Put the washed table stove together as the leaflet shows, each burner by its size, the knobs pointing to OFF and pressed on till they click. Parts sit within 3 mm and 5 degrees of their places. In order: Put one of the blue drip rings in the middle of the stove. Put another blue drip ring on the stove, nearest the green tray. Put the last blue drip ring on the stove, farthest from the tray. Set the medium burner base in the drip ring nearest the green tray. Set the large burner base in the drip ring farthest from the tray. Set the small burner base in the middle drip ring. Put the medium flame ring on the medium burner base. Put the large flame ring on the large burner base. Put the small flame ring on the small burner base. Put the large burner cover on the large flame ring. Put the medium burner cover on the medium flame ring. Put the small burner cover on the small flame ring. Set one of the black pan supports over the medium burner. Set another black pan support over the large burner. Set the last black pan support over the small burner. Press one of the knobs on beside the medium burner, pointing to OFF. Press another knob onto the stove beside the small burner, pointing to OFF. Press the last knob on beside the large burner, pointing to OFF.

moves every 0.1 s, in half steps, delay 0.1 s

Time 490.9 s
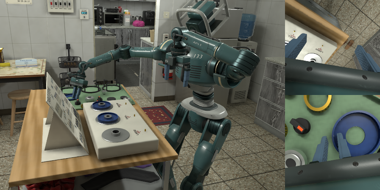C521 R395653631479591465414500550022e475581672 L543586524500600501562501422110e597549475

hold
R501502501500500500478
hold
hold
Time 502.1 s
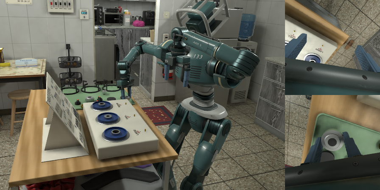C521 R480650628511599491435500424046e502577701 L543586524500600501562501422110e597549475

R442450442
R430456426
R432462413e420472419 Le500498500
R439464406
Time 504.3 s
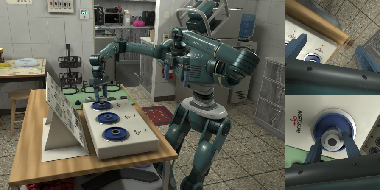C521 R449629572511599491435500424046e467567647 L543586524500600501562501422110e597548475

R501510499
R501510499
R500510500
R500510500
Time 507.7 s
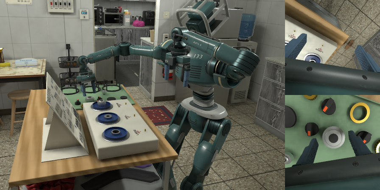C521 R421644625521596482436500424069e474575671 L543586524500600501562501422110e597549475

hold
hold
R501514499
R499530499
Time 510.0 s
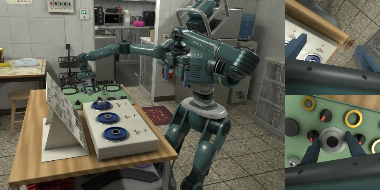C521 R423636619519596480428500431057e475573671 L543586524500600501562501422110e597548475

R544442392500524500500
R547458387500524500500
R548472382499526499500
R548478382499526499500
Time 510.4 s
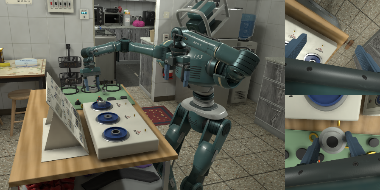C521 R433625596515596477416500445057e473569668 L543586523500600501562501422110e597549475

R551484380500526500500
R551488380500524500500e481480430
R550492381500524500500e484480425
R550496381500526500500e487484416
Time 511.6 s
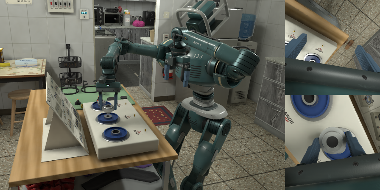C521 R466621518502596473400501498057e472561611 L543586524500600501562501422110e597548475

R544510395499522501500
R535516412499520501500
R523520440499514501500
R512522464499508501500
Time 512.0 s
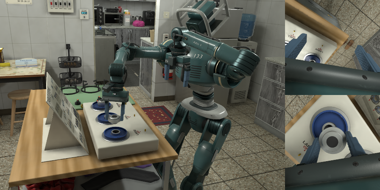C521 R476624497497596473401501514057e483564588 L543586523500600501562501422110e597548475

R503522483500506500500
R500522494
R499512499
R500504500499500501500
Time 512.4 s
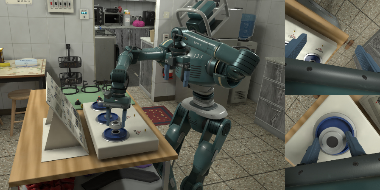C521 R477629493496596473402501517057e488568582 L543586523500600501562501422110e597548475

hold
hold
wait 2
R499500501
R500504503
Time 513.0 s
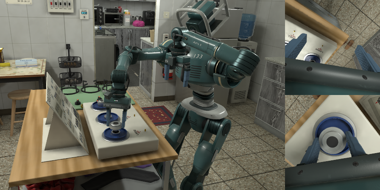C521 R477629493496596472402500517057e487568583 L543586523500600501562501422110e597548475

R500510503
R499512501
R500510500
R500510500
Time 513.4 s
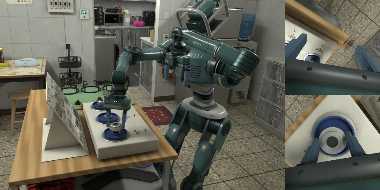C521 R477630493496596472402500517057e487569583 L543586524500600501562501422110e597548475

R500510500
R500510500
R500510500
R500510500
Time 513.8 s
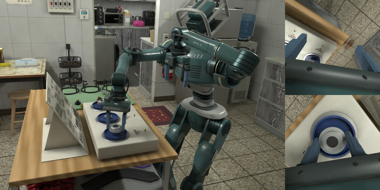C521 R477633493496596472402501517057e487570583 L543586523500600501562501422110e597548475

R500508500
hold
hold
hold
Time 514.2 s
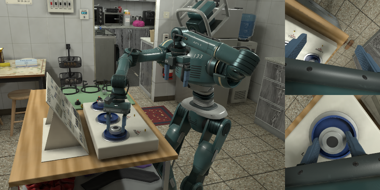C521 R477634493496596472402501517057e487571583 L543586524500600501562501422110e597548475

R500500500500500500513
hold
hold
hold
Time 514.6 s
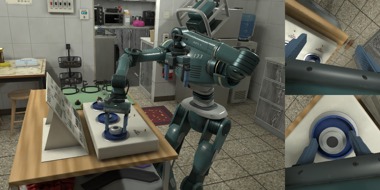C521 R477634493496596472402500517070e487571583 L543586524500600501562501422110e597548475

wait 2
R501480501
R500460508
R493452537501500499500
R490456570504500499500e456454564
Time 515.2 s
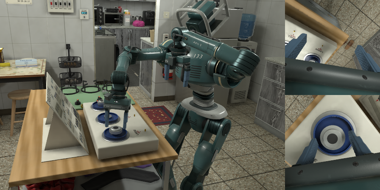C521 R477629495495596472402500518070e486568584 L543586523500600501562501422110e597548475

R486470601506500497500e447450589
R485486621506500497496e445460607
R484496628507500499500
R484500628507500499496
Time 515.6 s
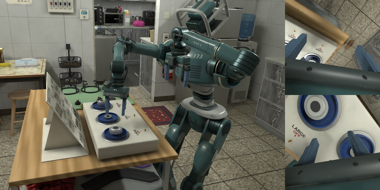C521 R474624514496597475402501518066e476559602 L543586523500600501562501422110e597549475

R482504630507500499500
R480506630509500497496
R477508630509500497500
R477508627507500499497
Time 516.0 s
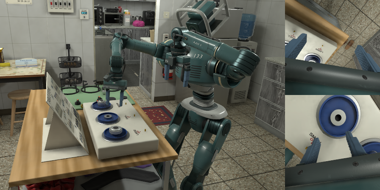C521 R469624545497598480402501518058e469556627 L543586524500600501562501422110e597548475

R477510627507500499500e505506613
R473512628509500497497e514508614
R471512627
R471514627507500499496
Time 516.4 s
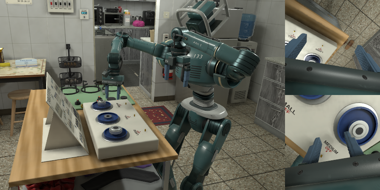C521 R463626572498599484402500518052e470558651 L543586523500600501562501422110e597549475

R470514625507500499500
R467514625509500497500
R467516625509500497500
R467516625507500499500
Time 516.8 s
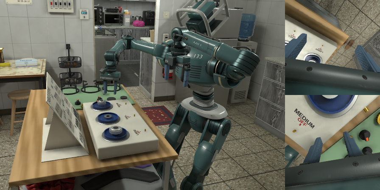C521 R457629599499599489402501518048e477565674 L543586524500600501562501422110e597549475

R467516622507500499500
R464516622507500499500
R464518625507500499500
R466518624507500499500
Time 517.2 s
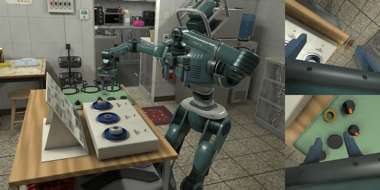C521 R449633626500600493402501518048e489573691 L543586523500600501562501422110e597549475

R466520621507500499500
R466524618507500499500e542530527
R470530602506500500500
R477534583506500500500
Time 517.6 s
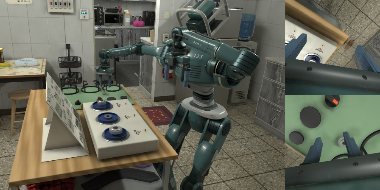C521 R442637651501600497402501518048e500580699 L543586524500600501562501422110e597549475

R484536553
R492532524
R497520508
hold
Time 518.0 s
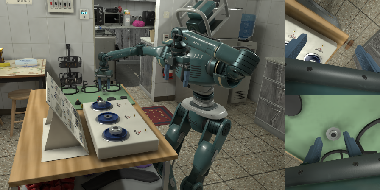C521 R439645661501600499402501518048e503581701 L543586523500600501562501422110e597549475

hold
hold
R499516499501498501500
R497530497
R499534499
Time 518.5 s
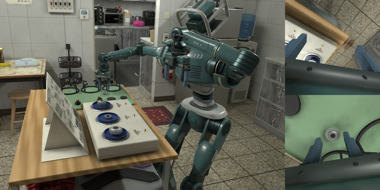C521 R439646661500600500402500518048e502581701 L543586524500600501562501422110e597548475

R500530500
R500520500
hold
hold
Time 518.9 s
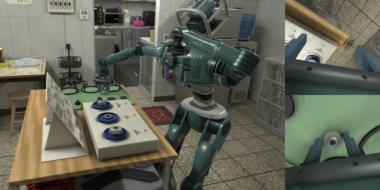C521 R439652661500600500402500517048e501580700 L543586524500600501562501422110e597548475

R500498500500500500478
hold
R500500500
hold
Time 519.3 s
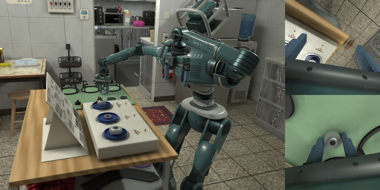C521 R439652661500600500402500517036e501580700 L543586524500600501562501422110e597548475

hold
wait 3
R502482496
R503462489
R511450462
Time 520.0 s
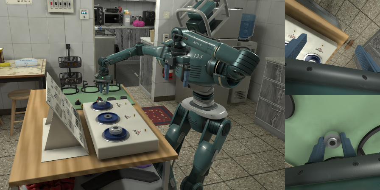C521 R439651661500600500402500518034e501580700 L543586524500600501562501422110e597549475

R520452431
R525458404
R530464389
R534470382
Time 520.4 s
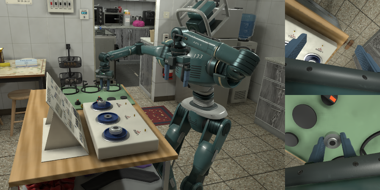C521 R443641647500600500402500518034e498578698 L543586524500600501562501422110e597548475

R534474382500500500500
R533476381
R533476381
R530478381e443456419
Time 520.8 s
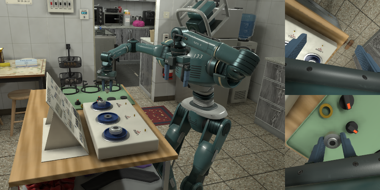C521 R450635621500600501402499517034e486572687 L543586524500600501562501422110e597548475

R529478382e446456408
R524476380
R523480379
R522480377
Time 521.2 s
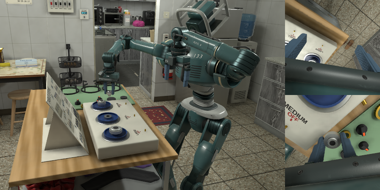C521 R457630595500600501402500518034e474563667 L543586524500600501562501422110e597548475

R519482377
R513484377e485480379
R509486376e495484378
R506488376e503492378
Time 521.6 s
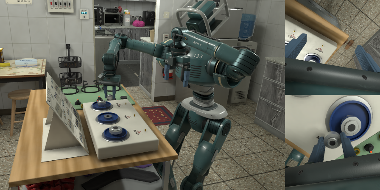C521 R461626568500600501402500517034e468559642 L543586524500600501562501422110e597548475

R503494378
R501502394
R501508411
R499514438
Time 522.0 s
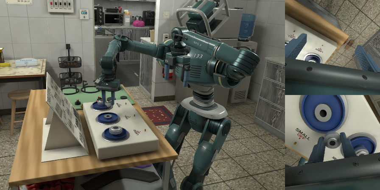C521 R462625543501600501402501518034e470559616 L543586523500600501562501422110e597548475

R498518463
R498522483
R497520494
R497514500
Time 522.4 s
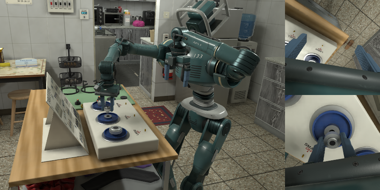C521 R463628533500600500402500518034e473562607 L543586524500600501562501422110e597548475

hold
hold
hold
R503500500
